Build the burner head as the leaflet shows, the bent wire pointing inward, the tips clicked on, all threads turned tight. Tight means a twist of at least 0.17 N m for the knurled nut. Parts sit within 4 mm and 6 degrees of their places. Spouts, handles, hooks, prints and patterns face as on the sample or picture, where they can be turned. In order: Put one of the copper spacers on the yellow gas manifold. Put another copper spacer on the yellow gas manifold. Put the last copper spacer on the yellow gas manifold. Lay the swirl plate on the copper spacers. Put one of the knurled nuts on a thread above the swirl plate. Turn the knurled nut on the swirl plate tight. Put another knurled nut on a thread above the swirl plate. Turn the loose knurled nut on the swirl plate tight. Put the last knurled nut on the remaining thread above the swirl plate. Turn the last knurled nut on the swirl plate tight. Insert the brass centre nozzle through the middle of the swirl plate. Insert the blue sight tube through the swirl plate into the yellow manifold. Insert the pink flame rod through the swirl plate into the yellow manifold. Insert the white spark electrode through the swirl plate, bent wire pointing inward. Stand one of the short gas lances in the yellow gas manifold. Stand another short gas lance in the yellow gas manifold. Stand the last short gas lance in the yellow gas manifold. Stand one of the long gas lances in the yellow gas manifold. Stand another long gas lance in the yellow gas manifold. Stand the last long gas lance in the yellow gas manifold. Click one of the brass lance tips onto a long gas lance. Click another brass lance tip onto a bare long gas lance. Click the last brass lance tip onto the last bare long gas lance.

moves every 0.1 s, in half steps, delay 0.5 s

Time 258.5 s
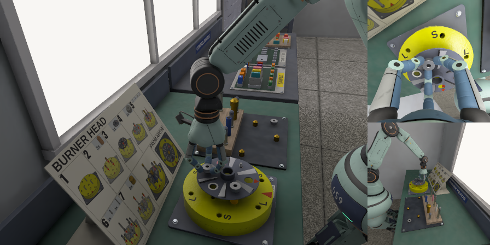C531 R516622394500600500595500532023t500481646i517510646m482509646e584502394

Ri502501500
R500500500t500498500i502501500m500501500
Rt500498500i502501500m500501500
R500498500500492500500t500498500m499501500
R500488500500450500500
R500480500500408500500
R500484500500388500500
R500494500501382499500
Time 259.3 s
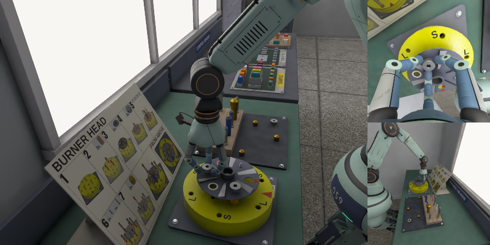C531 R516622394500600500595500532030t500477646i520511646m479511646e583502394

R500498500501380499500
R500500500500380500500
R500500500500382500500
R500500500500382500500
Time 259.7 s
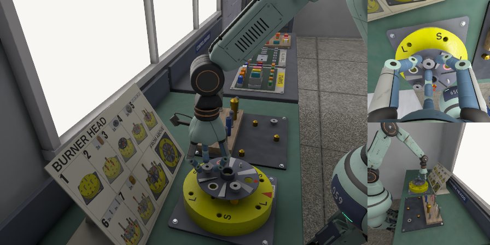C531 R516619394500600500571500571033t500476646i521512646m478512646e585501394

R500500500500382500500
R499500501500384500500
R500500500500384500500
R500500500501382499500
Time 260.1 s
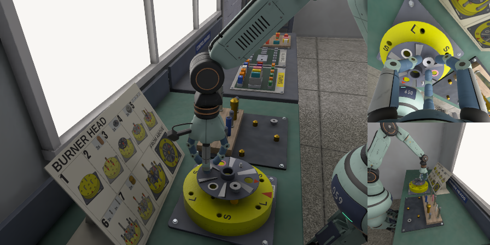C531 R516619394500600500489500599033t500476646i521512646m478512646e585501394

R500500500501382499500
R500500500500382500500
R500500500500384500500
R500500500501382499500
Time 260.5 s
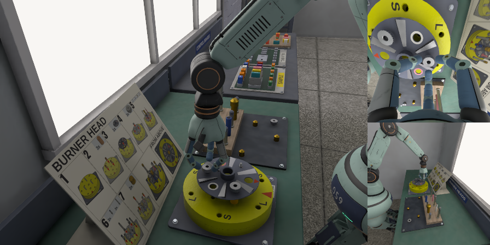C531 R516619394500600500416500554033t500476646i521512646m478512646e585501394

R500500500501384499500
R500500500500384500500
R500500500500380500500
R500500500500382500500
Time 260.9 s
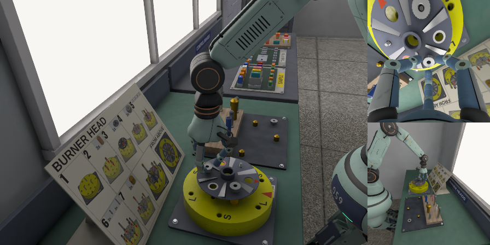C531 R516619394500600500405500469033t500476646i521512646m478512646e585501394

R500500500501380499500
R500500500501382499500
R500504500500382500500
R500506500500384500500
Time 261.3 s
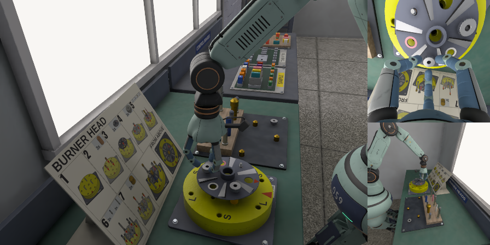C531 R516619394500600500463500407033t500476646i521512646m478512646e585501394

R500508500500382500500
R500510500500390500500
R500508500500432500500
R500502500500474500500
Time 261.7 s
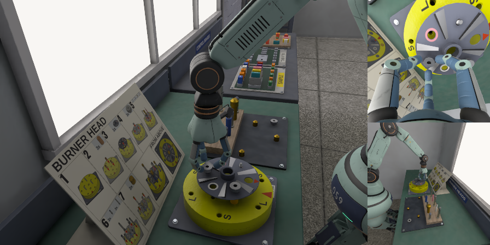C531 R516619394500600500549500413033t500476646i521512646m478512646e585501394

hold
hold
Rt500504500i497498500m503499500
hold
